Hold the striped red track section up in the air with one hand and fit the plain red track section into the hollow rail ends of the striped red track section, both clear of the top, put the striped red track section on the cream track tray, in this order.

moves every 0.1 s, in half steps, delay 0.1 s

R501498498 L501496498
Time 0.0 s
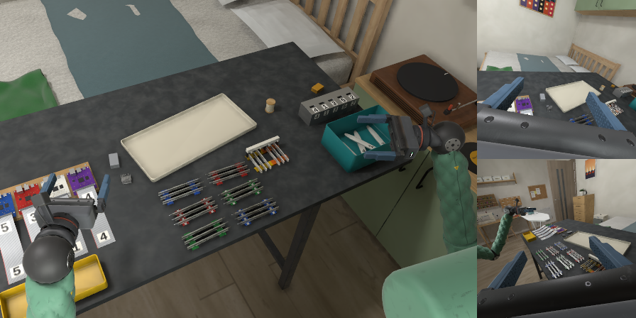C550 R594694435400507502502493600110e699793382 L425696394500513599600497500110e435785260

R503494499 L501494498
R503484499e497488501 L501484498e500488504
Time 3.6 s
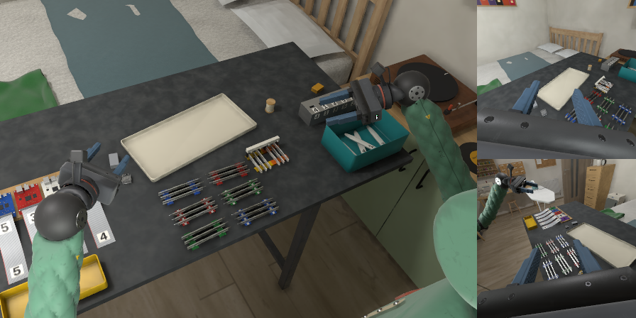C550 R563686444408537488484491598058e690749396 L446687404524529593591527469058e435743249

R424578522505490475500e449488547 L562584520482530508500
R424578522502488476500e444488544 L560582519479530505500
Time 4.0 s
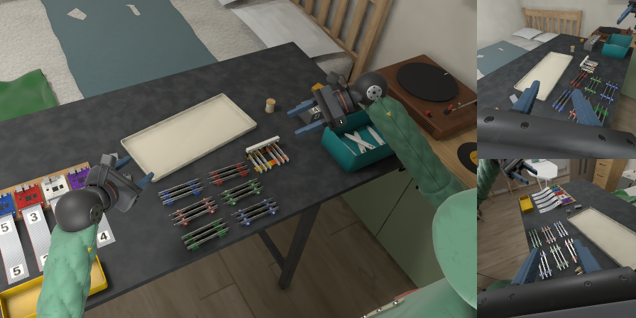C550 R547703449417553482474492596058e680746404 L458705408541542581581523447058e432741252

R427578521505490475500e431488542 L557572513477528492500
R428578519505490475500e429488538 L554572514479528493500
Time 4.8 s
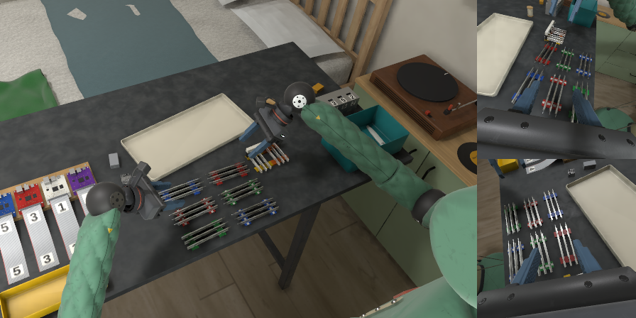C550 R520739456439575475459498591058e657744414 L476740413566557549558502419058e435745266

R475586509501496489500e463508498 L521578503494512503500
R480572507502496492500e466510495 L516566504495510504500
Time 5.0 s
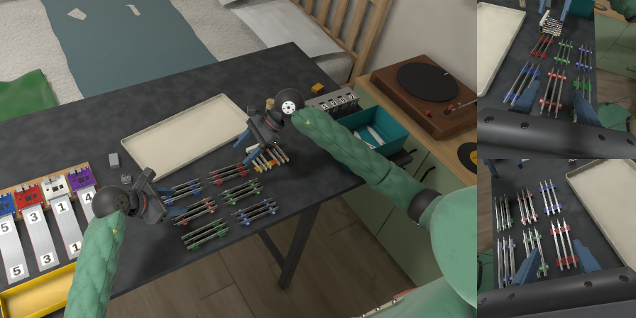C550 R517748457443578474458499591058e654744414 L478748414568558545555501416058e437747267

R486550504501496494500 L512546502496508503500
R495526502502498496500 L507522499
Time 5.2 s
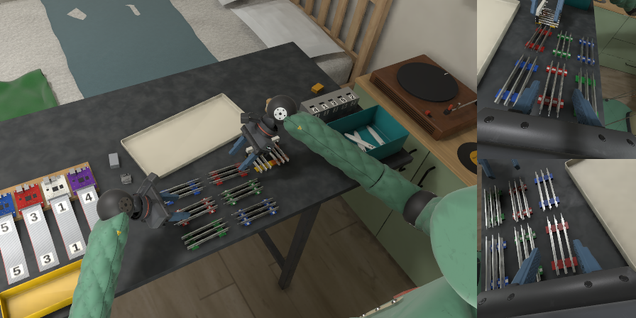C550 R516754458445579473456500590058e652745413 L479754414569559542552500414058e438748268

hold
L503498499499500502500
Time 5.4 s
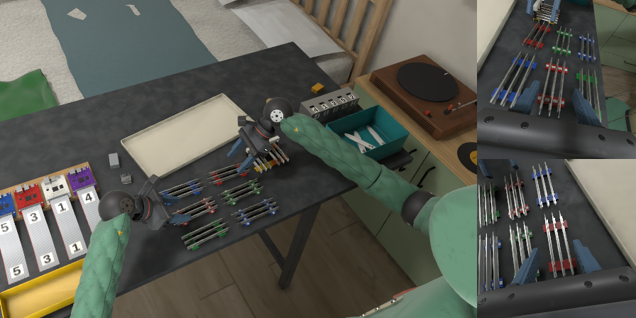C550 R515756458446580473456500590058e652745413 L479755414569559541551500414058e438748268

hold
hold
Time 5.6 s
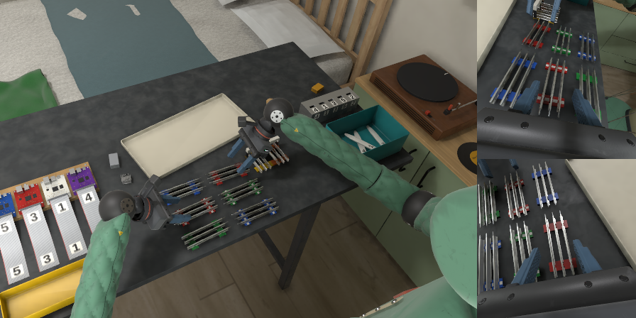C550 R515756458446580474456500590058e652745413 L480755414569560541551500414058e438748268

R502498501
hold
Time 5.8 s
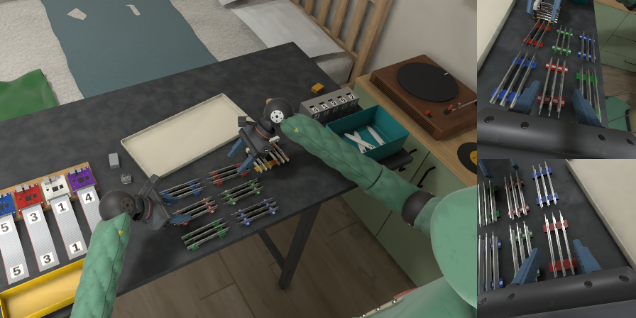C550 R515756458446580474456500590058e652745413 L479755414569560541551500414058e438748268

R503494499 L504494497
hold
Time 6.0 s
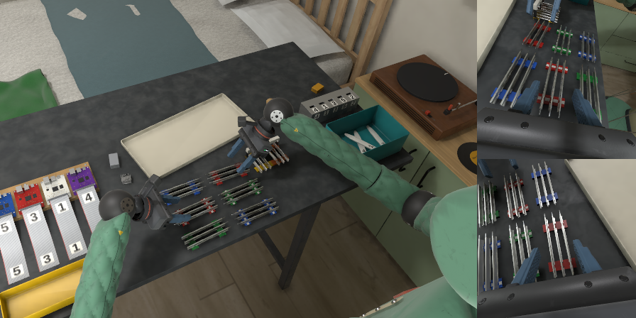C550 R515756458446580474456500590058e652745413 L479755414569560541551500414058e438748268

hold
hold
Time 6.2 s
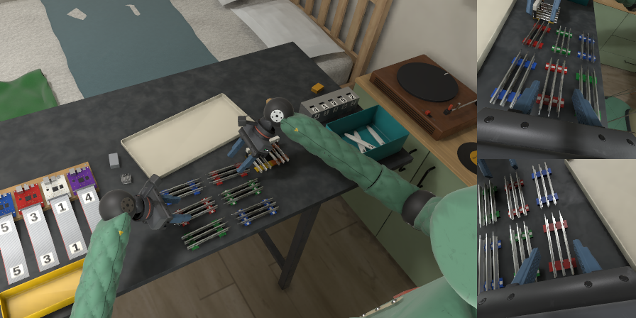C550 R515755458446580474456500590058e652745413 L480755414569560541551500414058e438748268

R503504499 L502504501
R502514501 L502512501
R502524501 L502524501
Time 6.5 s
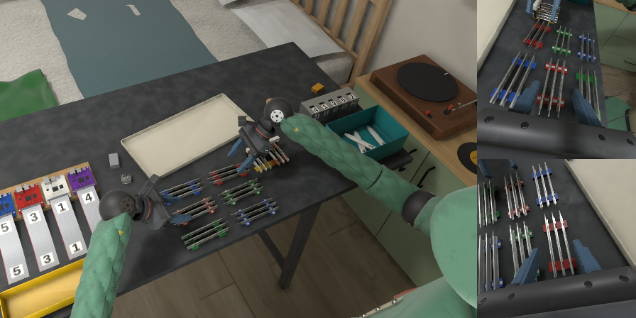C550 R515756458446580474456500590058e652745413 L480755414569560541551500414058e438748268

R500530500 L500530500502500501500
R501528498 L500526500
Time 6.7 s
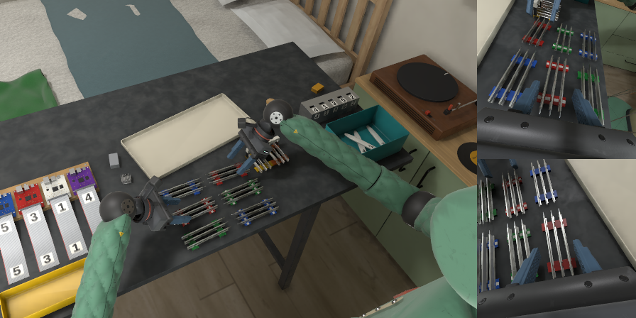C550 R515759458446580474456500590058e652746412 L479759415569560541551500414058e439749267

R503518499500502500500 L502518501
R503508499 L503508499
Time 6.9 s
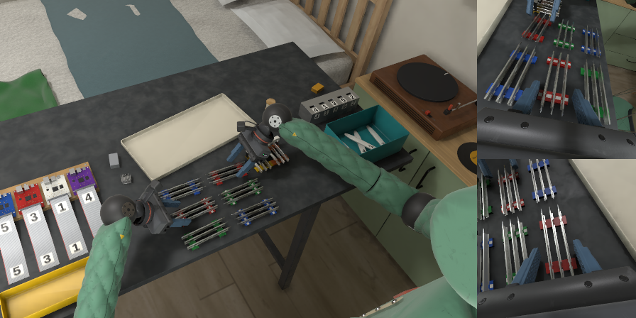C550 R515762458446580474456500590058e652747412 L479762415569560541551500414058e439750267

R503500499
hold
